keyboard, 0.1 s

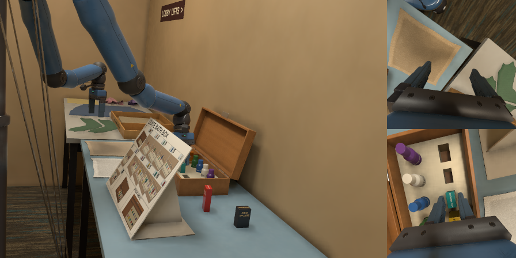R 4 449 1471, 12 93 -33, -94 0 -34, 32. L -460 362 1887, 0 100 0, -66 0 75, 94. Base. Camera 1344, 2 20 98, 99 -11 0

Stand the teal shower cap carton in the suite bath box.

R> z5
